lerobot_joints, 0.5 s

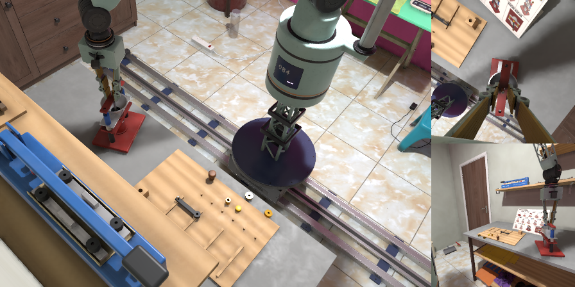R joints 28 47 99 0 34 -54, 740 -383 225, 0 0 -100, 43 -90 0, 25. Torso joints 273. Camera 1284 482 1262, -49 -34 -80, -65 76 7
{"j1.pos": 28.4, "j2.pos": 47.3, "j3.pos": 98.8, "j4.pos": 0.0, "j5.pos": 34.1, "j6.pos": -54.0, "grip.pos": 14, "t1.pos": 273.2}

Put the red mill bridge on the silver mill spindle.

{"j1.pos": 28.4, "j2.pos": 47.8, "j3.pos": 98.9, "j4.pos": 0.0, "j5.pos": 33.5, "j6.pos": -54.0, "grip.pos": 9, "t1.pos": 273.3}
